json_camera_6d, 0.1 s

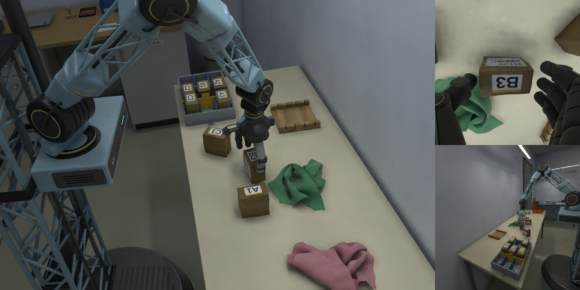R 120 32 1460, 5 70 71, -25 -68 69, 103, tips 0 -65 176, 30 62 178, 0 62 178, -30 62 178. Camera 1019, -9 -78 -61
{"arm": {"position": [0.120, 0.032, 1.460], "rotation": [-0.967, 0.214, -0.140, -0.250, -0.679, 0.690], "gripper": 0.103, "thumb": [0.000, -0.065, 0.176], "index": [0.030, 0.062, 0.178], "middle": [0.000, 0.062, 0.178], "ring": [-0.030, 0.062, 0.178]}}

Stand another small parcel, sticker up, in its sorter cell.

{"arm": {"position": [0.120, 0.033, 1.460], "rotation": [-0.967, 0.214, -0.140, -0.250, -0.679, 0.690], "gripper": 0.102, "thumb": [0.000, -0.063, 0.176], "index": [0.030, 0.060, 0.178], "middle": [0.000, 0.060, 0.178], "ring": [-0.030, 0.061, 0.178]}}
